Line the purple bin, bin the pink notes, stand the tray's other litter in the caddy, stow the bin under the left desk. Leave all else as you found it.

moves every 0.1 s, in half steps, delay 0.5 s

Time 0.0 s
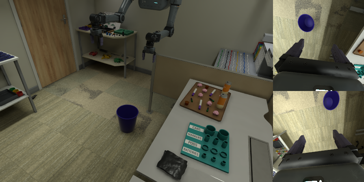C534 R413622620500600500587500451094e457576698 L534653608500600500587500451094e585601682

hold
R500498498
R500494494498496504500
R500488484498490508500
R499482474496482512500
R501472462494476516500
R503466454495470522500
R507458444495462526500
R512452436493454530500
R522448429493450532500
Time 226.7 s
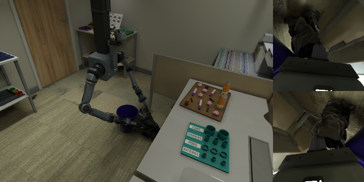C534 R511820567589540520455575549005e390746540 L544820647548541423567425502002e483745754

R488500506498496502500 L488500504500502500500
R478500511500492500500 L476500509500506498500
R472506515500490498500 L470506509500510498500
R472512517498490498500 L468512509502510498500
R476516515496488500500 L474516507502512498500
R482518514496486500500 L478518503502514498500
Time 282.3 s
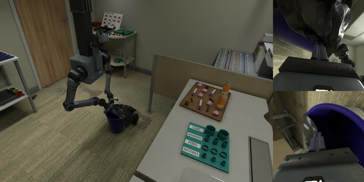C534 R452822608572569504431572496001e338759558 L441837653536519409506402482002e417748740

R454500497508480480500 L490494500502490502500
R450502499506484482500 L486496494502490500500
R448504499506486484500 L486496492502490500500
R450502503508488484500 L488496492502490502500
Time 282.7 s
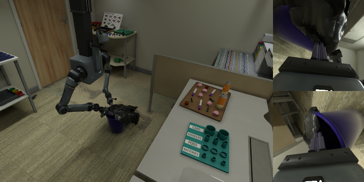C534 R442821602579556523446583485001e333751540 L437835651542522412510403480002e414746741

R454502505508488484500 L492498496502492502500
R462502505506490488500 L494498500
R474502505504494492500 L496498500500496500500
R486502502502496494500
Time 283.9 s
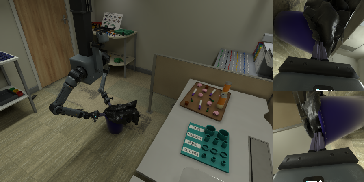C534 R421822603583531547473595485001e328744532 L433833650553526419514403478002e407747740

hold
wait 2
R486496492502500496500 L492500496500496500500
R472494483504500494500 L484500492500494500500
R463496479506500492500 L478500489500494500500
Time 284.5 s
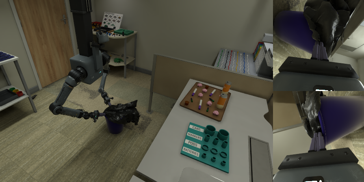C534 R421822603583531546473595485001e328744532 L433833650553526419514403478002e407747740

R464502481506500492500 L478500487500494500500
R476514491504502492500 L484502490500494500500
R490524498504504494500 L488502492498496500500
R500530506504504494500 L494504496498498498500
R502532510502504496500 L496506498496500496500
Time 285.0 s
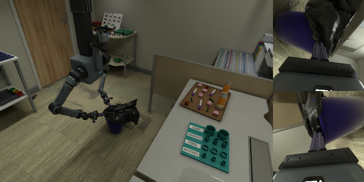C534 R417821600584526547477596487001e326742531 L431833649555526421515403479002e403747739

R500532508502504496500 L498506498
R500532506502502496500 L498506500496500498500
R500526506502502498500 L500504500
R502516504500502498500 L502504500
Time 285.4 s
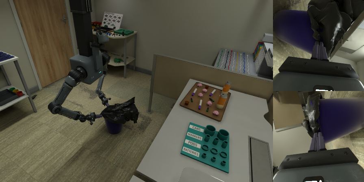C534 R413825599586521546482598491001e326744535 L428834647558525423515403480002e400749736

R500510500
R500506500 L500502500498502498500
hold
L500500500500500500500
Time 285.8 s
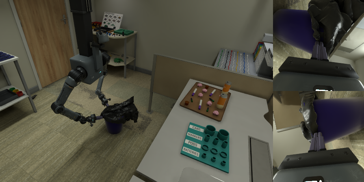C534 R414832601588517544484598493001e328749542 L427835647559522422513402483002e398750733

hold
hold
hold
hold
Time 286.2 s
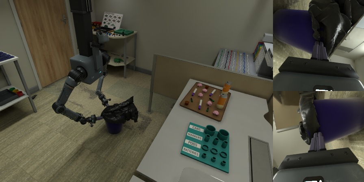C534 R414833601588517544485598492001e328750543 L428836647558521421512402483002e398751732

hold
hold
R500510506502504498500 L504506500498506500500
R498518512502510496500 L510512502496514498500
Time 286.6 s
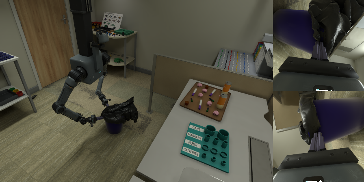C534 R414833601588517544485598492001e328750543 L428836647558521421512402483002e398751733

R500522518502512496500 L514514508496518498500
R500520518502510496500 L514514510496516498500
R500520516502510496500 L512514506496516498500
R498522512502510498500 L508514500496516498500
R498522512502510498500 L508514502496516498500
R498520514500510498500 L508512504498514498500
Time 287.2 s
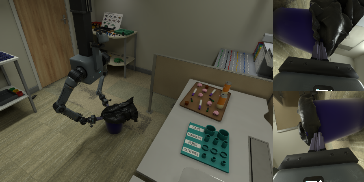C534 R413836602590515540486599494001e329753550 L429837647553519417510402484002e403751733

R498516516500508498500 L508510504498510500500
R498512512 L504506504498506500500
R498506506500502498500 L502504502500504500500
R500504500 L500502498500502500500
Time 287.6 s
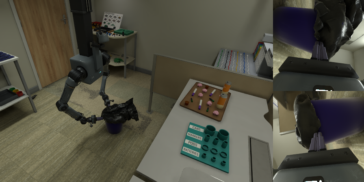C534 R414840605594512533489599496001e330756560 L431840648543516411507401486002e408753732

hold
hold
hold
hold
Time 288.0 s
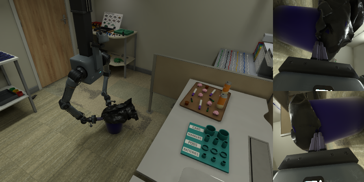C534 R413843608595510528490599497001e332758567 L433842649537514408506401487002e411754731

hold
hold
hold
hold
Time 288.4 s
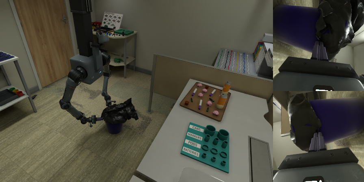C534 R413844608595510528490600497001e333758567 L433842648536514408506401487002e411754731

hold
hold
L500500500500500500514
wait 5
L498500508
L489502530
L485500552502500500540
L502492566508496504540
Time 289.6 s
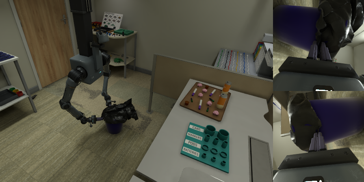C534 R413844608595510528490600497001e333758567 L433842648536514408506401487016e411754731

L528484567514492508540
L555478561522488511540
L575472548526486513531
L583466540528484513500
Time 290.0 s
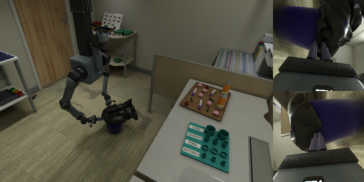C534 R413844607595510528490599497001e333758567 L431843654536515408506401486030e409752733

L585462532528484515500
L585458522526486515500
L586456510526488515500
L586452498524488517500
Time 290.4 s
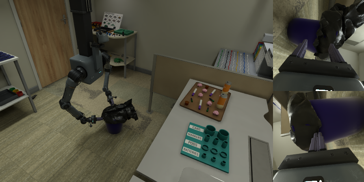C534 R413844608595510528490600497001e333758567 L441838667542532415515405472088e417740748

L588450490522488515500
L584450482522488515500
L579450474522488515500
L577448468520488518500
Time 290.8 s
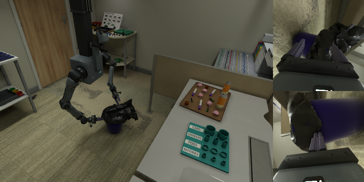C534 R413844608595510528490600497001e333758567 L460829672545554429530416455090e430725758

L573448462520486520500
L565446452518484520500
L553448445518480520500
L539454441516480520500
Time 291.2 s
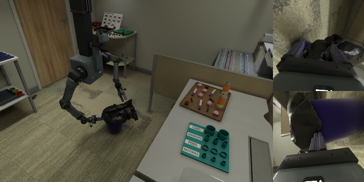C534 R413844608595510528491600497001e333758567 L478818669544570444544429445090e442715761

L529458437514480520500e556558435
L520460435514478520500e580556410
L516462432512476520500e595546388
L512466436512478518500e597528384
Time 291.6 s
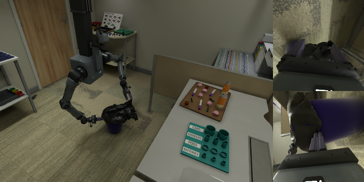C534 R414844608595510528491600497001e333758567 L493806659539583460560444443090e450716756

L507472446510482514500e583508392
L503478452510484514500e576488404
L499480454508484514500e582454408
L503476454508484514500e586422412
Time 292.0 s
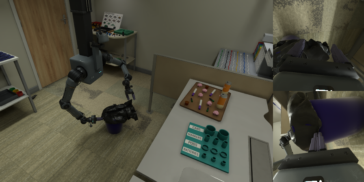C534 R413844608596510528490600497001e333758568 L498797644532591474576459450090e466727738

L507474456508484514500e574414414
L509472454508484512500e558418417
L505476460508486512500e540434427
L503482468506488510500e525454443
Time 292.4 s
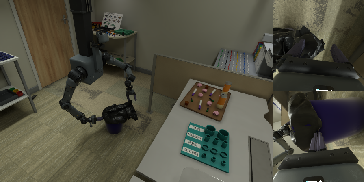C534 R413844608595510528490599497001e333758567 L499791633526595484585469458090e484724717

L500488480504492506500e513472466
L500494490e508480482
Le506482494
hold
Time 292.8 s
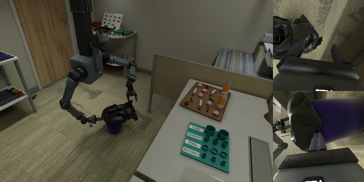C534 R414844608595510528491600497001e333758567 L501785623519598492592479467090e497707699

hold
hold
hold
hold
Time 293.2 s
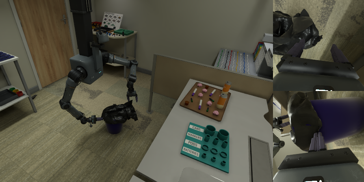C534 R413844608595510528490599497001e333758567 L501783620517598495594482470090e498703694

hold
L504508504498490512480e502488504
L508514508499480524500e504478508
L512516510497478528500e502482510
L512516510497478528500e502486508
L512516508497476528500e502488504
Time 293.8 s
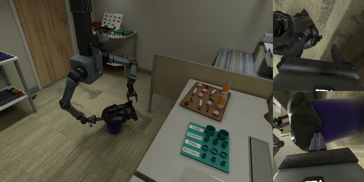C534 R413844608595510528490599497001e333758567 L501783620517598495594482469090e499701694

L510516508497478530500e502492500
L510516508497478528500e500500502
L510516508497478528500e498510500
L510516508497478528500e498510498
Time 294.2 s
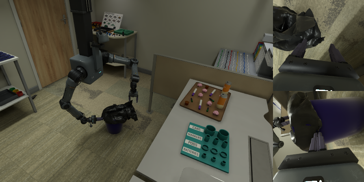C534 R414844608595510528490600497001e333758567 L503787622498600494599501485070e499697696

L510514508499478528500e500502490
L510516508499478528500e502508484
L512516504497478528500
L510518504497478528500
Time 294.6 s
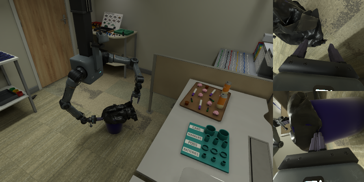C534 R413844608595510528490599497001e333758567 L505790624478597490597523502070e499698696

L508520504499478528495
L504524504499478528500
L500530500497478526500e495526468
L494538496499480522500e493524466
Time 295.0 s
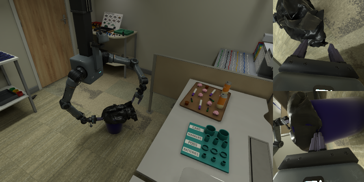C534 R413844608595510528490600497001e333758567 L508794625459590483589543517070e499700693

L486546492498486516500e491530468
L480548488498492510500
L474546487
L474544485
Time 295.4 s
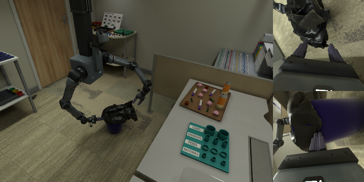C534 R413844608595510528490599497001e333758567 L509798626446581475575559529070e498704688

L476544487
L480534490
L486524494
L494514496
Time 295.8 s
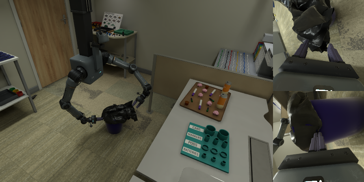C534 R413844608595510528490599497001e333758567 L505809623440574469565567534065e495712680

L498506496
hold
L500500500
L500500502500500500460
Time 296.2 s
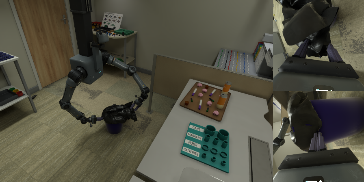C534 R413844608595510528490599497001e333758567 L500817621440574469566567534065e493717678

L498500502500500500460
L498500500500500500460
hold
L500500500500500500460
L500500500500500500461
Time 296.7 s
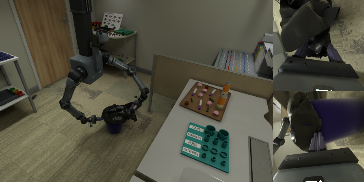C534 R413844608595510528490599497001e333758567 L500818621441574469566567534065e493718678

hold
hold
hold
hold
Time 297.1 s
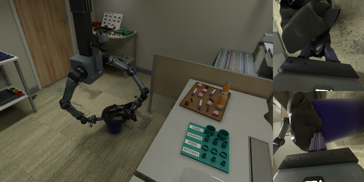C534 R413844608595510528490600497001e333758567 L500818621441574469566567534032e493718678

hold
hold
hold
L482478498504504492500
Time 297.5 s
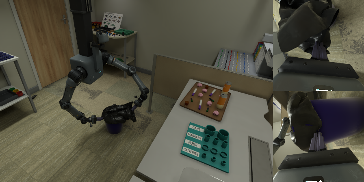C534 R413844608595510528490600497001e333758567 L500818621441574469566567534002e493718678

L466454497508508484500
L462442499508510482500
L458444499508510482500
L454448495510510482500
L450454491510510482500e508470520
L444464487508512482500
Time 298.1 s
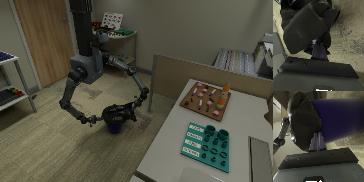C534 R413844608595510528490599497001e333758567 L498816620442576470568565534002e494717682

L438474487508512482500
L434488486508510482500
L432500484506510482500
L432508482506510484500
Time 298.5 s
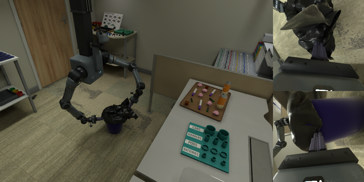C534 R413844608595510528491600497001e333758567 L488803620454586481580550533002e496709696

L433512480506508484500
L435516480506508484500
L438516481504508484500
L450510485502506488500
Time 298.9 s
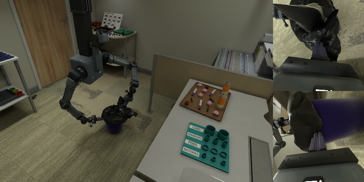C534 R413844608595510528490600497001e333758567 L476798618464593488588538529002e497708694

L464508493502504492500
L480504496502502496500
L492502498502502498500
hold
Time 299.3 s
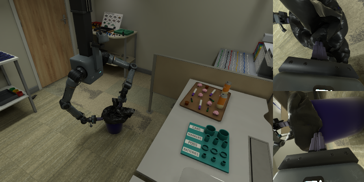C534 R413844608595510528490599497001e333758567 L460801613477597495594524523002e496712682

hold
hold
L500500500
hold
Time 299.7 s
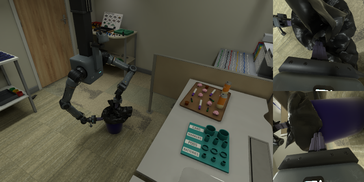C534 R413844608595510528490599497001e333758567 L453802611482598496596518521002e495714677

hold
L496528500500500496500e496508492
L490556502500500494500
L488568504500500494500
L488566504500500496500
L488566504502498496500
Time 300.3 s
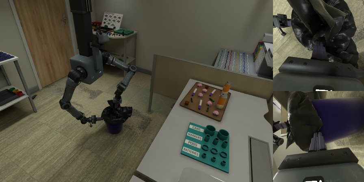C534 R413844608595510528490599497001e333758567 L453802611482598497596518521002e494714677

L490566504502498494500
L492566502500500494500e482528488
L492566502500500494500
L494566504
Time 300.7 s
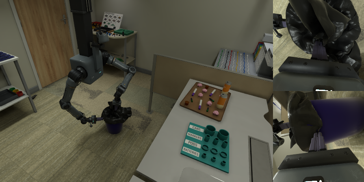C534 R413844608595510528490599497001e333758567 L451814611486599497597514521002e491720675

L494566504500500496500
L496566504502500494500
L496566502
L496566500500500496500e474526483
